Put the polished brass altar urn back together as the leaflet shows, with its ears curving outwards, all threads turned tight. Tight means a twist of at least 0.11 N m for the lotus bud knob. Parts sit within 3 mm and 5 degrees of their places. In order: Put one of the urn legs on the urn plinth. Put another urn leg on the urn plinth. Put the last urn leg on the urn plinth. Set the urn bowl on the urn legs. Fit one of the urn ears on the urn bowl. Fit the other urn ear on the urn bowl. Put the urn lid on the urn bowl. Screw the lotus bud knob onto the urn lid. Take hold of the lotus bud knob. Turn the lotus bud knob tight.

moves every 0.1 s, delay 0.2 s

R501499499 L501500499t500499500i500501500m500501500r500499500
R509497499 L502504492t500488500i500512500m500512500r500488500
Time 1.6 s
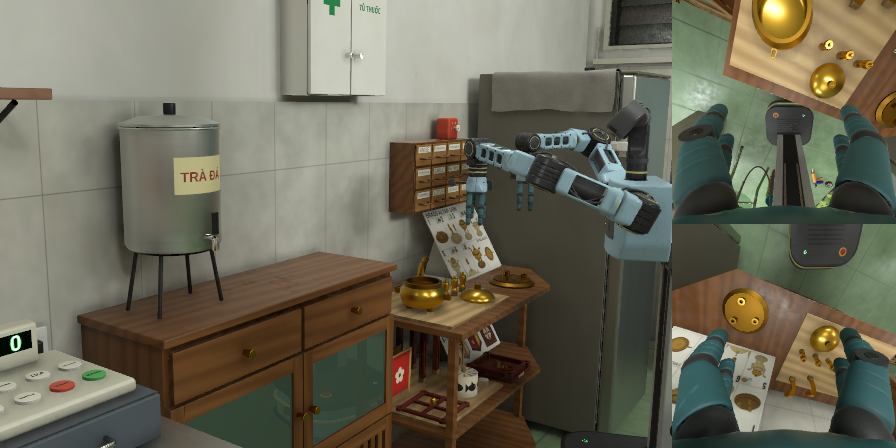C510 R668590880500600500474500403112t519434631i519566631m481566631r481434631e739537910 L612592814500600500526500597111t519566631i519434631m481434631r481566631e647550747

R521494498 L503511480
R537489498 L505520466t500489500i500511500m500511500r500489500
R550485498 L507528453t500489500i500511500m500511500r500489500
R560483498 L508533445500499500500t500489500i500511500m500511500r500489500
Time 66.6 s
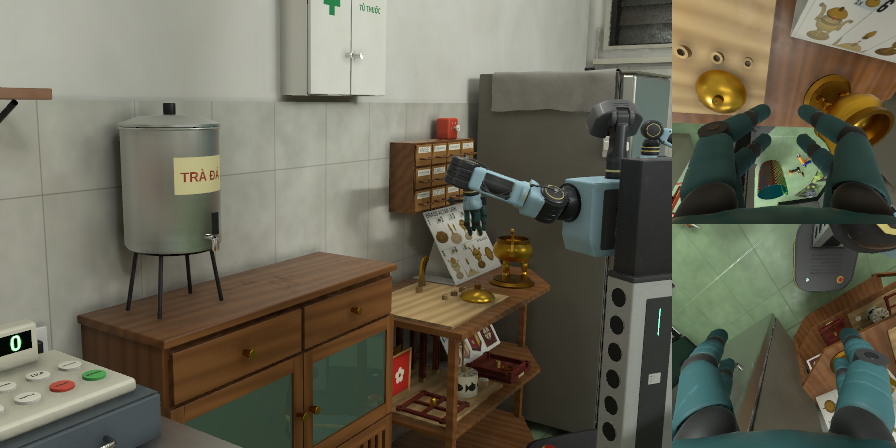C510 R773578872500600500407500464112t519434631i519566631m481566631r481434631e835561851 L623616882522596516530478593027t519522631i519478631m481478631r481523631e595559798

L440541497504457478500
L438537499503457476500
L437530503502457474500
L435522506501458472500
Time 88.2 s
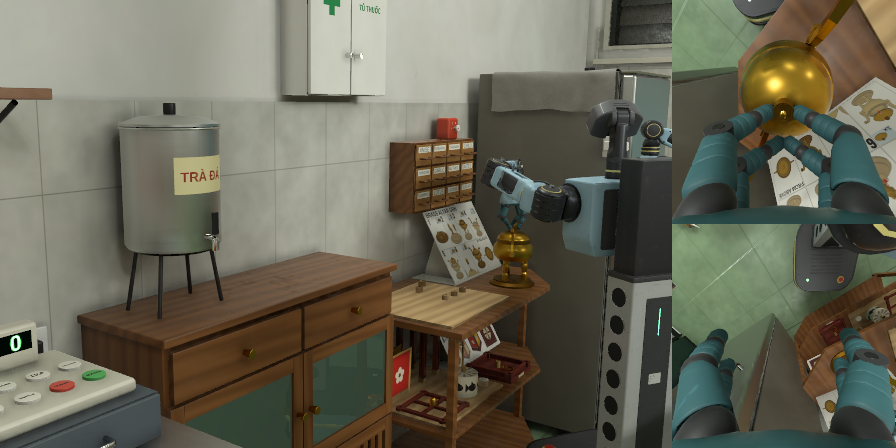C510 R773579872500600500407500464112t519434631i519566631m481566631r481434631e835561851 L668616921506600498401505485017t519516630i519482631m481493627r481507626e635560851

Lt500512501i500490500m500484503r500516503
Lt500509501i500492500m500484503r500515503
Lt500505501i500495500r500512503
Lm500493502r500507502
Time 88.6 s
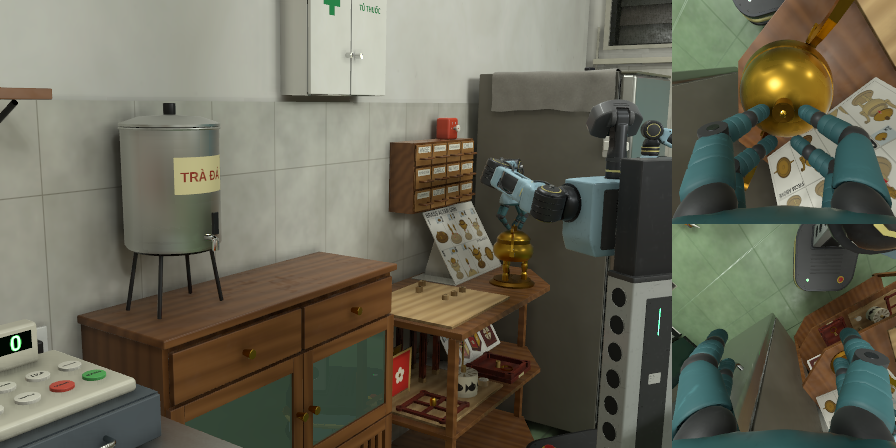C510 R773579873500600500407500464112t519434631i519566631m481566631r481434631e835561851 L668616921506600498401505485036t518526631i519474631m481480629r481521629e635560851

hold
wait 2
L499497498t500495500i500505500m500505500r500495500
L497487497t500494498i500509498m500509498r500491498
L491478493t500496500i500505500m500504500r500496500
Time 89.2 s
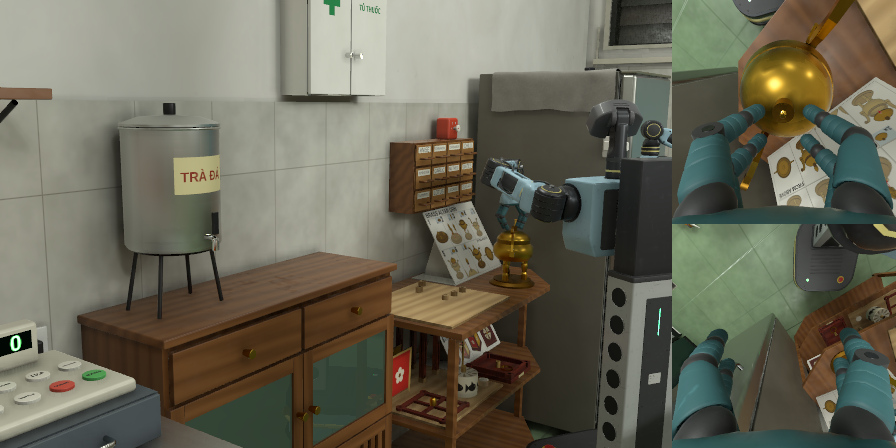C510 R773579873500600500407500464112t519434631i519566631m481566631r481434631e835561851 L668616921506600498401505485036t518526631i519473631m481473631r481527631e635560851

L477476482t500493498i500511497m500510497r500490497
L463480471500499500500t500487496i500519493m500519493r500481493
L451487462500498500500t500501501i500498501m500498501r500502501
L444493457
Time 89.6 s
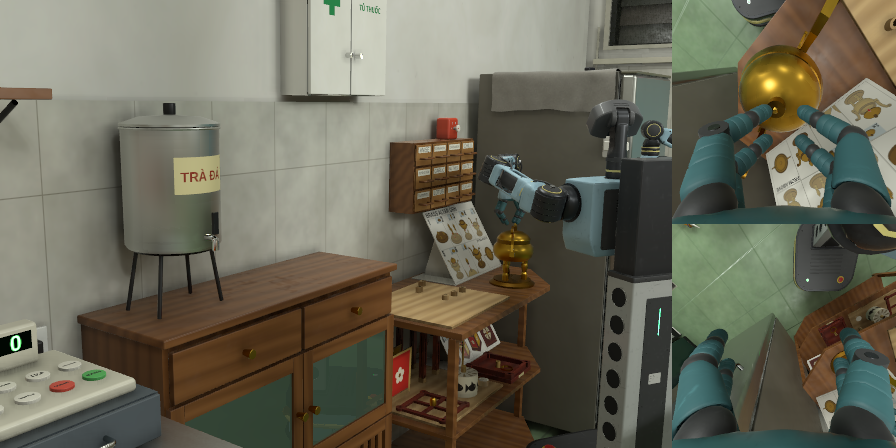C510 R773579873500600500407500464112t519434631i519566631m481566631r481434631e835561851 L663609917506600499401505485015t519517629i519486629m481485629r481515628e630557847

L441498455499498500500m500489504
L441502455499498500500
L441505455499497501500t500501500
L441508455i500499500
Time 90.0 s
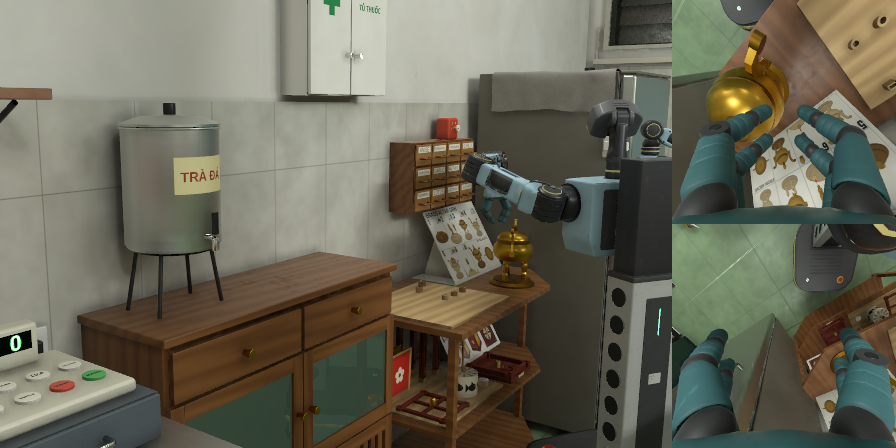C510 R773578872500600500407500464112t519434631i519566631m481566631r481434631e835561851 L645608904506600499402505483026t518522631i519479631m481479631r481521631e613555834

L440510456499497501500
L440512457
L440514458499497500500
L440516458499497501500e480512453
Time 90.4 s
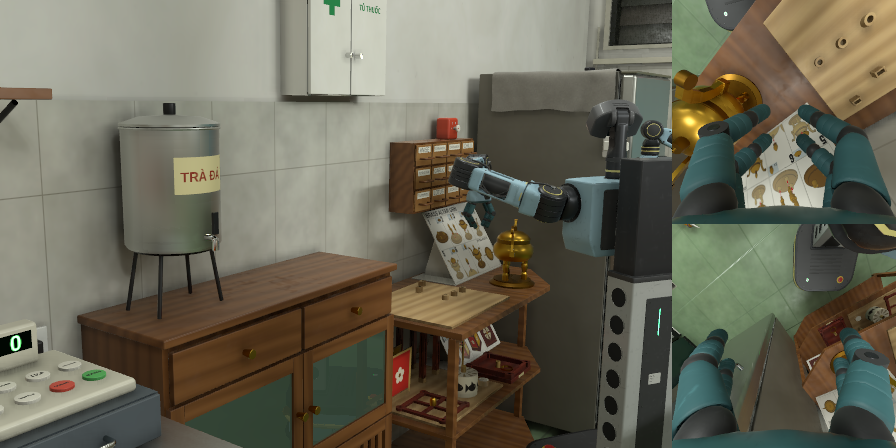C510 R773578872500600500407500464112t519434631i519566631m481566631r481434631e835561851 L626611891505600500402505480027t518522631i519478631m481479631r481522631e602558818

L440517458499497501500
L440517459499497501500
L441518459
L441520460499497501500
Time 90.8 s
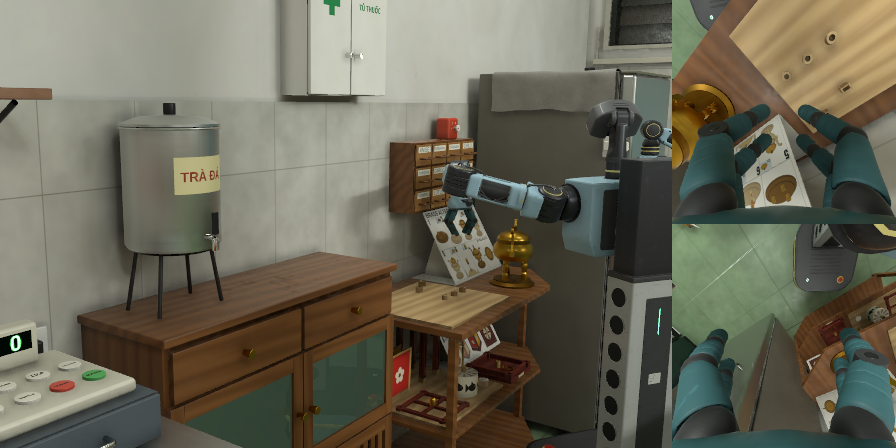C510 R773578872500600500407500464112t519434631i519566631m481566631r481434631e835561851 L608616879505600500403505477027t518522631i519478631m481479631r481522631e595563803

L441521460
L440521460500497501500
L440521460500497502500
L440522461500497502500
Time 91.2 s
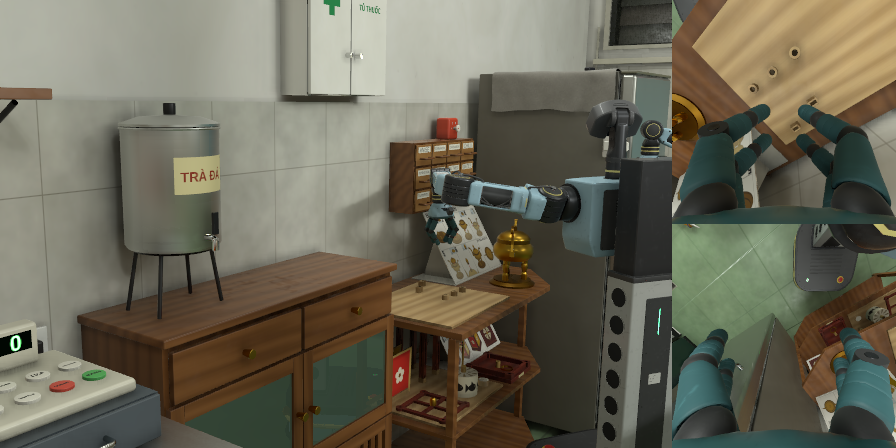C510 R772578872500600500407500464112t519434631i519566631m481566631r481434631e835561851 L589622867505600499403505474027t518522631i519478631m481479631r481522631e593568791

L441522461500497502500
L441522461500497502500
L441523461499496502500
L441523461500496502500
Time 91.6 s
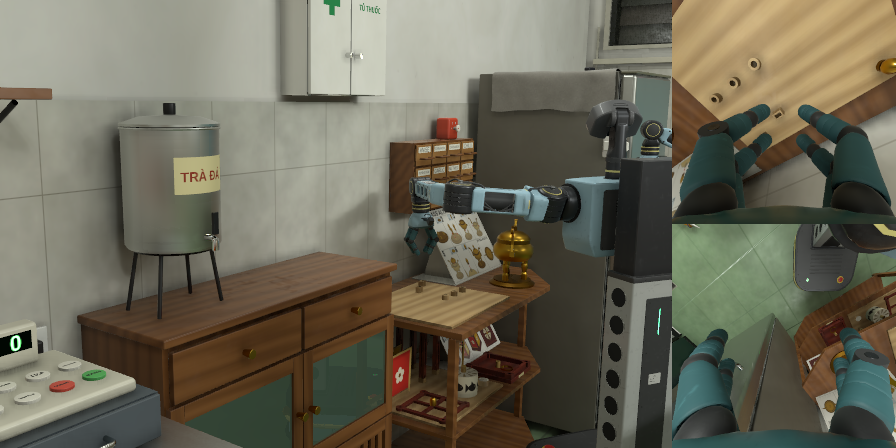C510 R772578872500600500407500464112t519434631i519566631m481566631r481434631e835561851 L570629855504600500404504471027t518522631i519478631m481479631r481522631e593573783

L441524462500496502500
L442525462500496502500
L442527463500495502500e500502509
L444529465500495502500e499501517
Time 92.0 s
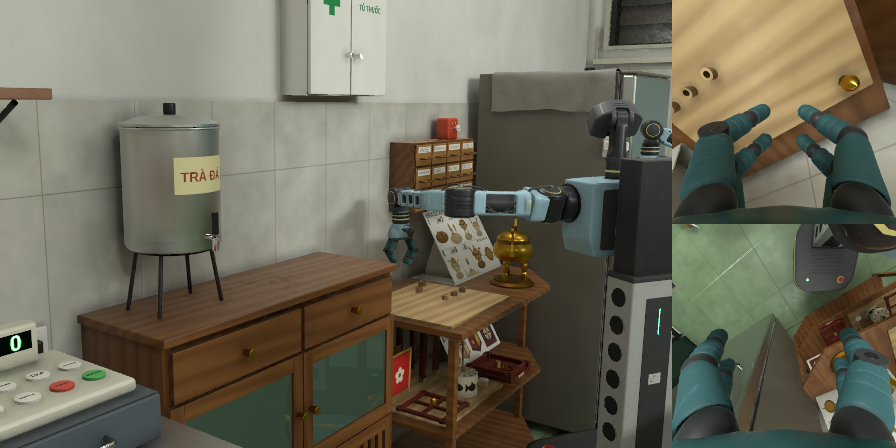C510 R772578872500600500407500464112t519434631i519566631m481566631r481434631e835561851 L552636844503600500406503467027t518522631i519478631m481479631r481522631e593575781

L449531468500495503500
L456531473500495503500
L469530481
L481527488
